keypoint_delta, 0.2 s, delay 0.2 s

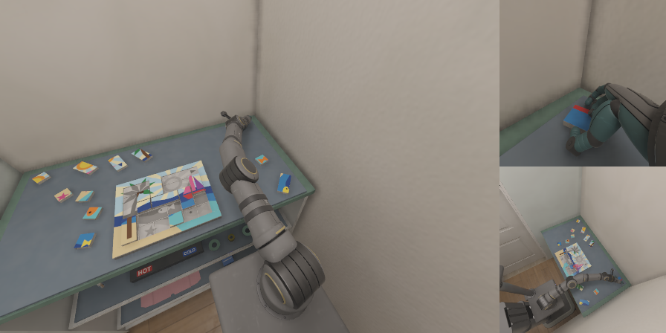R -44 565 805, -31 77 56, 77 -14 62, 30, tips 13 10 91, 13 69 92, 5 36 62. Base. Camera 583, 0 74 67, 100 0 0

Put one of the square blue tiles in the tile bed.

R499503500498501497504499503t500500500i500500500m500500500 B500500500
